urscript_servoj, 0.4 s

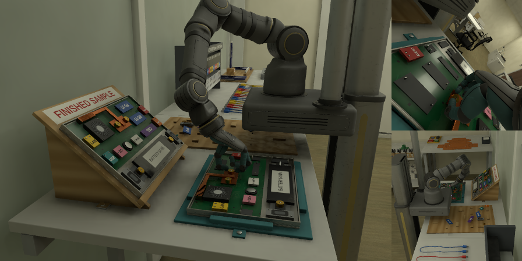R joints -22 65 46 96 -14 52 -115, 178 358 783, 2 4 -100, -100 1 -2, 9, tips 16 24 90, 15 52 92, 5 37 58. Torso joints 557. Base. Camera 91 1098 1124, 22 -93 -30, -97 -23 -1
servoj([-0.3890, 1.1300, 0.8058, 1.6724, -0.2428, 0.9025, -2.0140])
rq_move(228)
set_thumb([0.016, 0.024, 0.090])
set_index([0.015, 0.052, 0.092])
set_middle([0.005, 0.037, 0.058])
set_torso([0.557])
set_base([0.000, 0.000, 0.0000])

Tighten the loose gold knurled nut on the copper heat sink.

rq_move(238)
set_thumb([0.004, 0.026, 0.091])
set_index([0.024, 0.050, 0.092])
set_base([0.000, 0.000, -0.0001])
